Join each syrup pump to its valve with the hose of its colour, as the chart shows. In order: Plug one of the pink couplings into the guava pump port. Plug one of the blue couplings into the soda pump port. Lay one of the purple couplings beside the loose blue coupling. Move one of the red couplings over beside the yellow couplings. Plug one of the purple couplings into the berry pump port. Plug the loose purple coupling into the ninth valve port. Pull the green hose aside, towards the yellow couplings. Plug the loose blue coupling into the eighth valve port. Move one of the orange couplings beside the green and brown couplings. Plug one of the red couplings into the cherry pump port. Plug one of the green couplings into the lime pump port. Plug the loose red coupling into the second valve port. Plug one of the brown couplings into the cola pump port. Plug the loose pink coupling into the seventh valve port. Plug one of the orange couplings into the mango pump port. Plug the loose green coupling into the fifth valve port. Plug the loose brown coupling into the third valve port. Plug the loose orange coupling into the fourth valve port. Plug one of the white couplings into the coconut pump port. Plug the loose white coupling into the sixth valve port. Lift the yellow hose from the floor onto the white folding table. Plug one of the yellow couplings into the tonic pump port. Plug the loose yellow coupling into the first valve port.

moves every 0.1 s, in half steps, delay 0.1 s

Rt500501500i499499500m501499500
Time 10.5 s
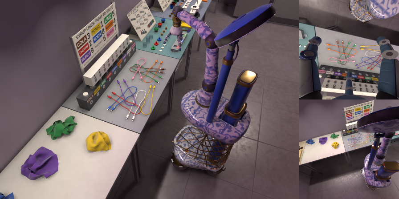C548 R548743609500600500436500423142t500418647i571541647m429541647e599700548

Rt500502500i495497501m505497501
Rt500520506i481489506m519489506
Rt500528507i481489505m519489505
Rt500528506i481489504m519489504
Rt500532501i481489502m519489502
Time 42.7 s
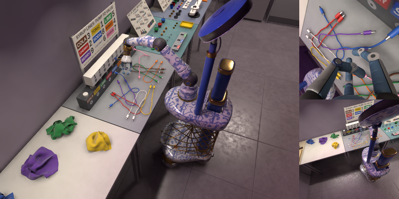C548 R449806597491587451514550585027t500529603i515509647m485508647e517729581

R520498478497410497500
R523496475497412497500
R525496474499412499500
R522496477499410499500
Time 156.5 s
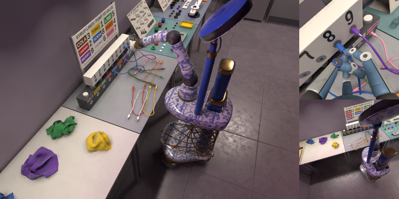C548 R455787657452562562580560502019t500528601i507489642m493492644e541709573

R492500503
R486500503
R483500503
R480500504t500500497
R478500506m511491492
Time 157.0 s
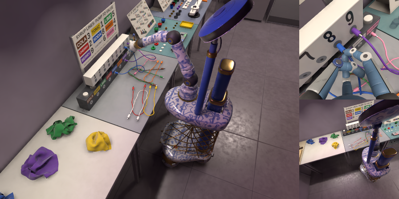C548 R455787657452562562580560501018t500528603i507491643m493492644e540709574

R478498506t500500498i489495492
R478496506i489495492m513492491
R476498508t500500501i489494492m513491491
R476498508500500503500t500500502
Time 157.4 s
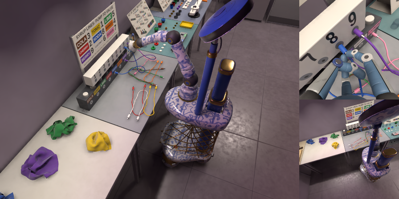C548 R453786657453563562581559502016t500528600i505497643m490491645e540710575

Rm513489490
hold
hold
R482500513
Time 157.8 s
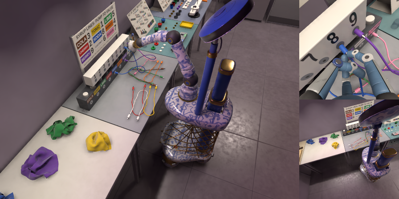C548 R453786657453563562580559501015t500528602i505498644m490492645e540710576

R484498515
R484498515
hold
hold
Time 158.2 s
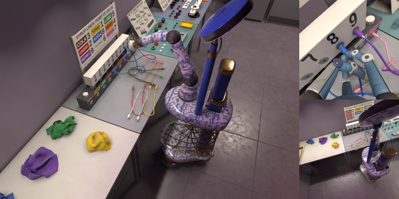C548 R453786658452563561580559502015t500528602i505498644m489492645e540710576

R478498515
R478496515
R477498516
hold
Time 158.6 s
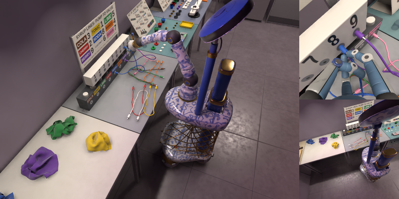C548 R452785658452563561580559502016t500528602i505498644m489491644e540710577

hold
Rt500500498
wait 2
R493506510
R506508508
